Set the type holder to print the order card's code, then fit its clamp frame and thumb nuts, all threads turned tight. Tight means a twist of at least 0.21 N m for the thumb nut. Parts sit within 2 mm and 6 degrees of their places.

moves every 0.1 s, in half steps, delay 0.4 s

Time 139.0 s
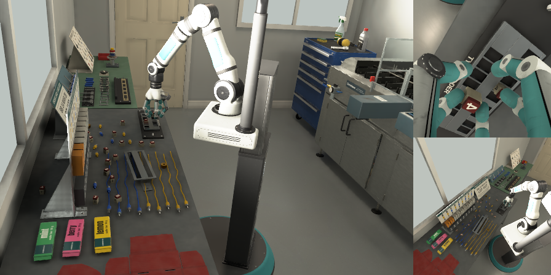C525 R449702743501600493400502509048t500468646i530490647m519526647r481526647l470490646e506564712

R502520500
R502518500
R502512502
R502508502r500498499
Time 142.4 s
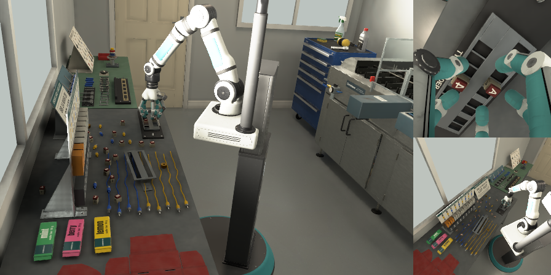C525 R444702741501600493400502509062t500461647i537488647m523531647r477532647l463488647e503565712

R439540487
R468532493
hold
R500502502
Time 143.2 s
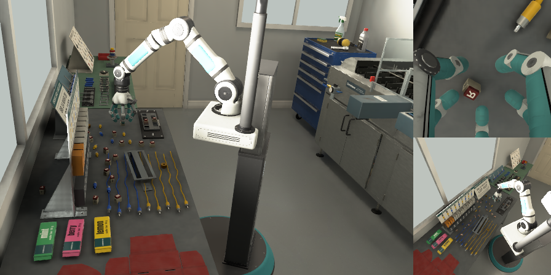C525 R407708733502600493400502509062t500461646i537488647m523531647r477532647l463488647e481580712

R504526497500496500500t500505500i495502500m497496500r503496500l505501500
R504530497r503496500
R502524500500498500500t500505500i495501500m497496500r503496500l505502500
Rt500501499i498501499m499499499r501498499l502501499
R502502502t500501499i498501499m499499499r501498499l502501499
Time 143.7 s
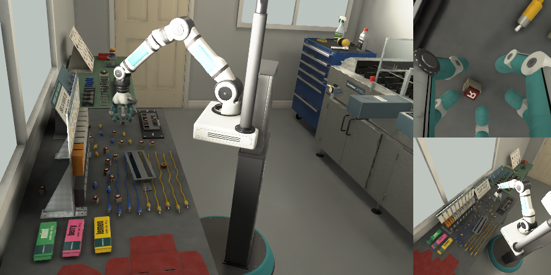C525 R407709733501600493400502509062t500461646i537488647m523531647r477531647l463488647e480581712

Rt500499500i499500500m500499500r500499500l501500500
Rt500501500i499500500m499499500r501499500l501501500
Ri499500500
Rt500501500
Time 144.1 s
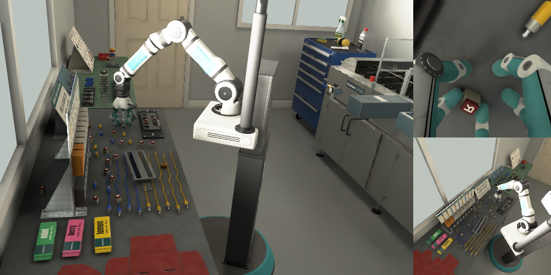C525 R408715733502600493400503507052t500466646i532490647m520527647r480527647l468489647e478583713

hold
R502494500
R502478500
R508458501
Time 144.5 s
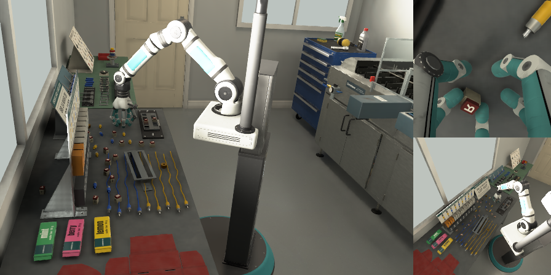C525 R408715733502600493400502507050t500467646i530490646m519526646r481527646l469490646e478583713

R528436499
R555424498500502500500
R581442496
R596472493500502500500
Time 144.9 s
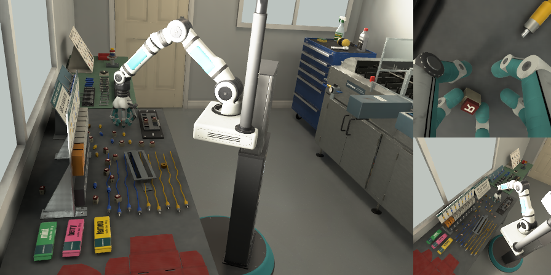C525 R408713733502600493400502507049t500467646i530490646m519526646r481527646l469490646e479582713

R602492492
R597502495500502498500
R571514498
R542522499
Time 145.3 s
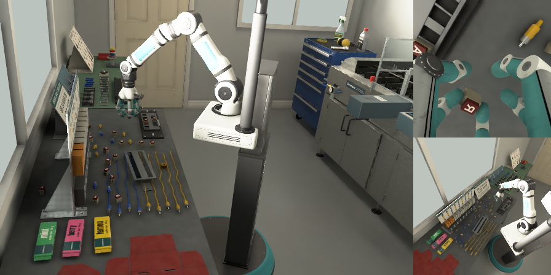C525 R418700732501600493400502508049t500467646i530490646m519526646r481527646l469490646e491571710

R520516498
hold
hold
hold
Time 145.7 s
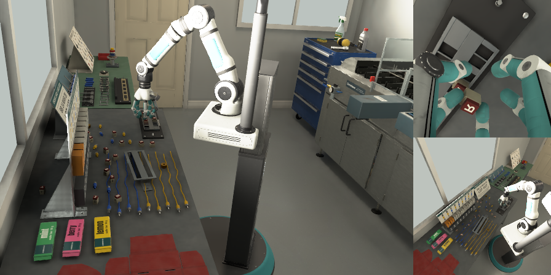C525 R436699731501600493400502509049t500467646i530490646m519526646r481527646l469490646e502564708

R500508502500502500500
R500516502500504502500
R500520502
R500520500500502500500
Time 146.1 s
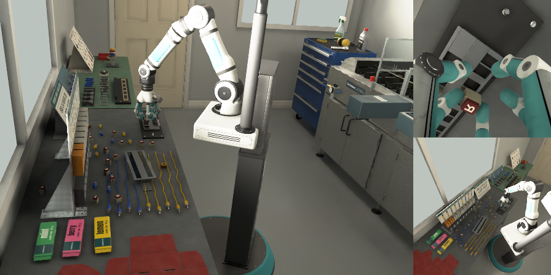C525 R440702730502600493400503509049t500467646i530490646m519526646r481527646l469490646e502565708

R502518500
R502516502
R502514502
R502510500
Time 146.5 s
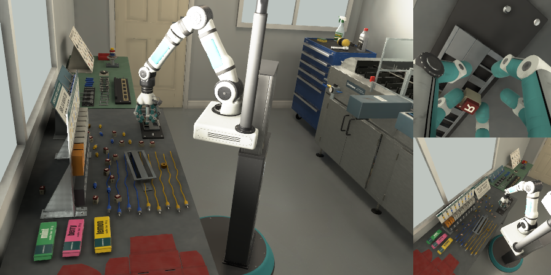C525 R439706730501600493401502511049t500467646i530490646m519526646r481527646l469490646e500566709

R502506500
R502504502
hold
hold
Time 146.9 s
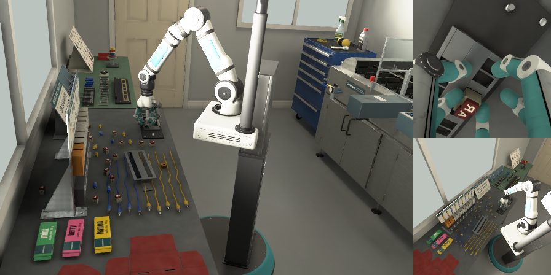C525 R439710731502600493401502511049t500467646i530490646m519526646r481527646l469490646e497567710

R502498500
hold
hold
R502498500
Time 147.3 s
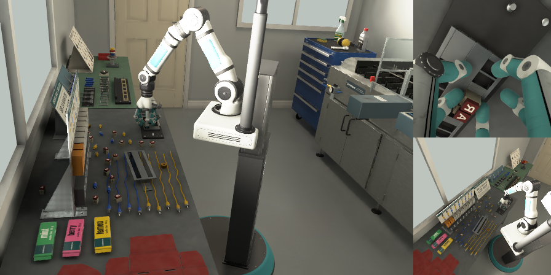C525 R439711731502600493401502511049t500467646i530490646m519526646r481527646l469490646e496568710

R504498497t500499500i501500500m501501500r499501500l499500500
Rt500496500i505498500m503504500r497503500l496499500
R502498498t500494500i507498500m504505500r496505500l494498500
R502496500
R502494500
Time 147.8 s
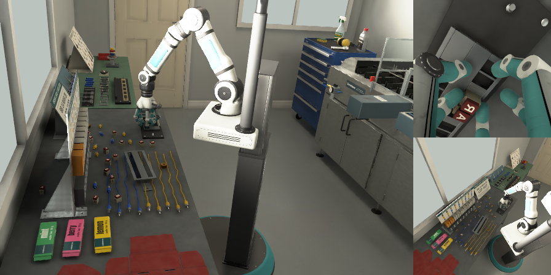C525 R439711730502600493401502511049t500467646i530490646m519526646r481527646l469490646e496568710

R502492502
R500488500
R499472496500496500500
R498458486500488500500
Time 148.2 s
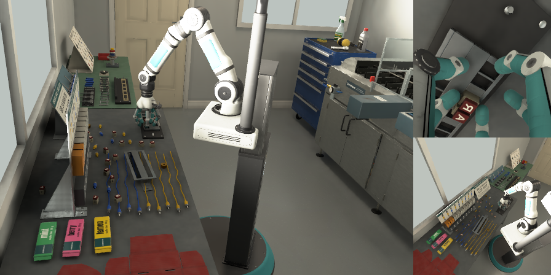C525 R439710730502600493401502511059t500462646i535489646m522530646r478530646l464488646e497568710

R487454451500466500500
R475460415502440500500
R466476390504422499500
R462490379504412497500
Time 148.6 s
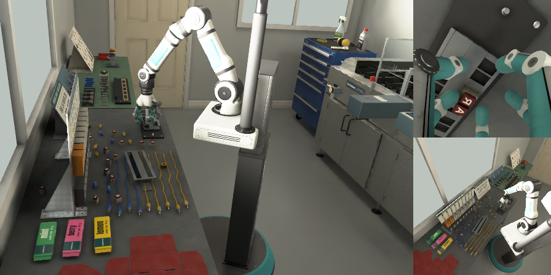C525 R439707729502600493401502510062t500461646i537488646m523531646r477532646l463488646e498566709

R461498375502410498500
R462498377502410500500
R464498376502410502500
R464498376500410502500
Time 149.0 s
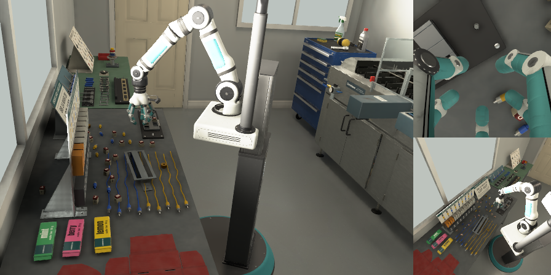C525 R434699713504600497404503471062t500461646i537488646m523531646r477532646l463488646e501564700

R464500376500410502500
R462502379501410504500
R464512378501412504500
R466526388501418504500
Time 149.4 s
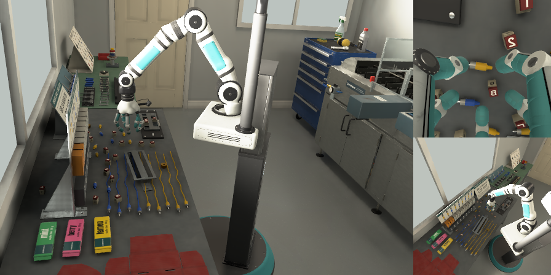C525 R424699683505600504452506412062t500461646i537488646m523531646r477532646l463488646e495566689

R475536417498440502500
R487538451498464502500
R497524482498484502500
R500506498
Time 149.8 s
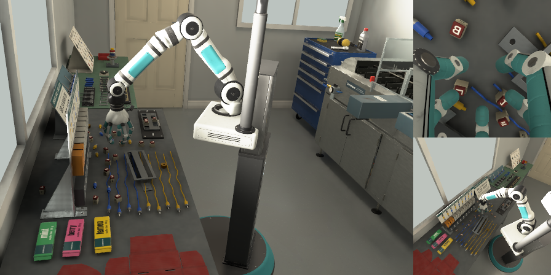C525 R416701659501600507509507401062t500461646i537488646m523531646r477532646l463488646e490571677

hold
R502498502
R502496502
R502478502
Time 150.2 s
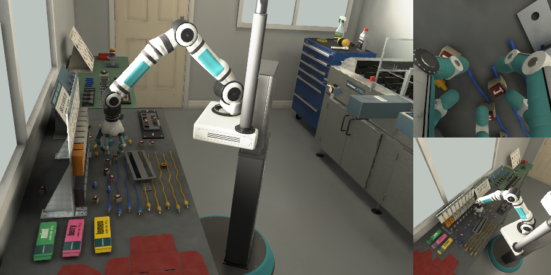C525 R412708646497600507540508409062t500461646i537488646m523531646r477532646l463488646e485577670

R505460503500504500500
R509458505500508500500
R511466506500512500500
R513492506500516500500
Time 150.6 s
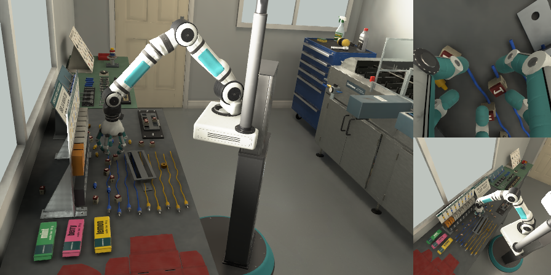C525 R412708646497600507540507409062t500461646i537488646m523531646r477532646l463488646e485577670

R513520506500518500500
R511538504500512500500
R507538503500506500500
R505524503
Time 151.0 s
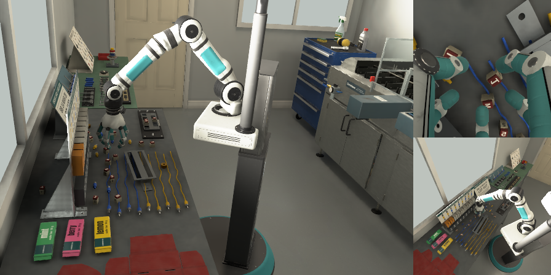C525 R413700647497600507533507406062t500461646i537488646m523531646r477532646l463488646e489573672

R502506502498502500500
R502498502
R502498502500500500500
R502500502i499500500r501499500l501500500
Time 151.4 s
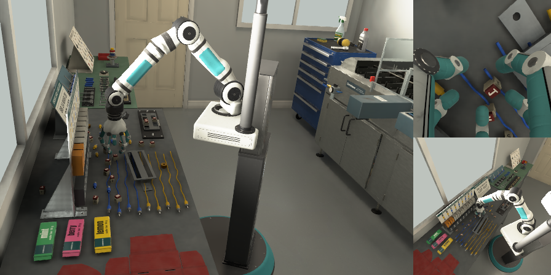C525 R415708648498600507526507404062t500461646i537488646m523531646r477532646l463488646e486575671

R502512502t500504500i496501500m498497500r503496500l504501500
R502526502
R502530502i496501500l504502500
R500522502t500503500i496501500m498497500r502497500l504502500
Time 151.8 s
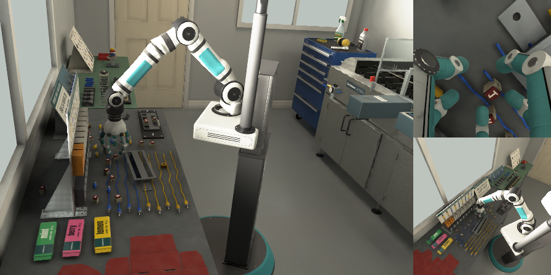C525 R415708648498600507525507404062t500461646i537488646m523531646r477532646l463488646e486576671

R502510502t500503500
Rt500500501i499500500m500499500l501500500
R502498502t500500501i499500500m499500500l501500500
Rm499499500r501499500l501500500
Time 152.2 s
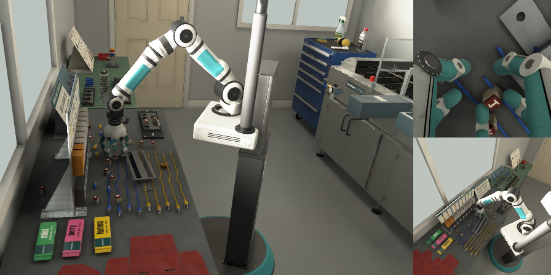C525 R415713648499600507525507404055t500465646i533489646m521529646r480528646l466489646e484578670

Rt500501500
Ri499501500r501499500l502500500
hold
R502494502t500501500i499501500m499499500r501499500
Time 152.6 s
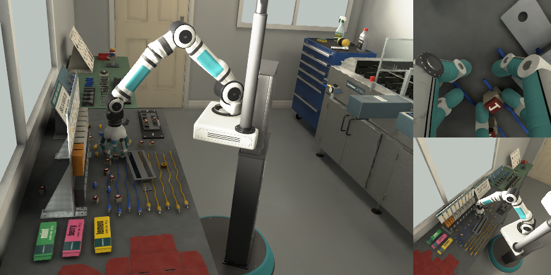C525 R415715648498600507525507404051t500466647i531490646m520527646r481526646l469490646e483579670

R503478504
R505458507t500501500r500501500l499500500
R512436532t500501500r500501500
R521424561500502500500i501500500m498499500
R531442592500506500500r501500500
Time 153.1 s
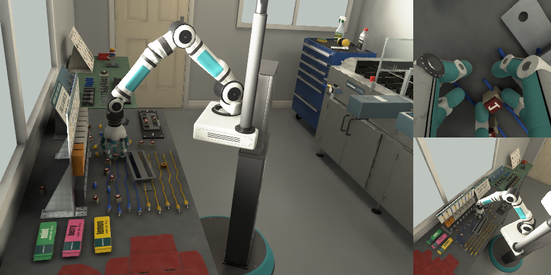C525 R415714648498600507525507404049t500467647i530490646m520526646r481525647l471490646e483579670

R538470613500508500500
R540490621500506500500
R540496621500506500500m498500500
R542498621502506500500
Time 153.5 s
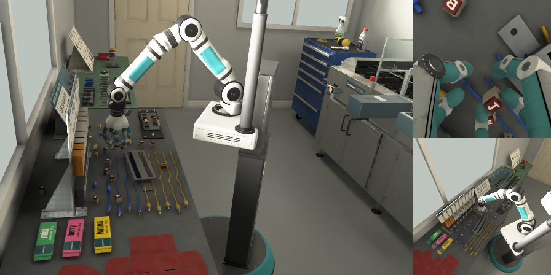C525 R417702655498600507525507403049t500468647i530491646m520526646r480526647l470490646e490571675

R542500621502506500500r502500499
R540500621502506500500
R540498621502508500500
R540498621502508500500
